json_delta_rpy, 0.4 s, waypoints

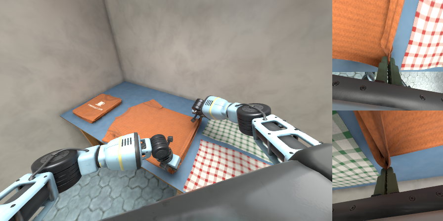R 635 -446 864, 34 -45 -82, 72 69 -8, 2. L 318 -119 866, -7 -31 -95, -69 -67 27, 4. Base. Head -14 40. Camera 91 -21 1453, 74 -19 -64, -25 -97 0

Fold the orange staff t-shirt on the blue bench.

{"right": {"position": {"x": 7.3, "y": 6.5, "z": -28.2}, "rotation": {"roll": 2.0, "pitch": 1.5, "yaw": 0.0}, "grip": 0.00}, "left": {"position": {"x": 6.7, "y": 7.5, "z": -28.0}, "rotation": {"roll": 1.9, "pitch": -1.9, "yaw": 0.0}, "grip": 0.06}}
